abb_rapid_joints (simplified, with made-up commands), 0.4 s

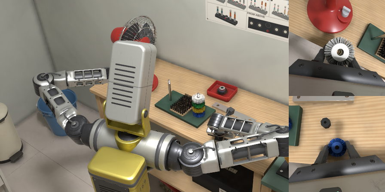R joints 106 64 -121 137 -128 68 84, 402 -230 18, 50 -2 -87, -3 -100 0, 54. L joints 113 62 -113 120 71 -66 -119, 481 255 88, 50 -1 -87, -1 -100 0, 56. Torso joints 238. Base. Camera -787 -562 1247, 68 40 -62, 42 -90 -11
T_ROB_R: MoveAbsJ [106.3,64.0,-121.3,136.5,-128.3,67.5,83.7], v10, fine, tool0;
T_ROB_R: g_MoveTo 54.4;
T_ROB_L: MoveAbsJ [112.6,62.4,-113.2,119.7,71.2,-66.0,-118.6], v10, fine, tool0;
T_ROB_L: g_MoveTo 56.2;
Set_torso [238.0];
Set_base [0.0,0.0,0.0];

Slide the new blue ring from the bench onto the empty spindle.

T_ROB_R: MoveAbsJ [108.9,63.1,-118.7,136.9,-123.5,69.8,83.0], v60, fine, tool0;
T_ROB_R: g_MoveTo 44.4;
T_ROB_L: g_MoveTo 46.2;
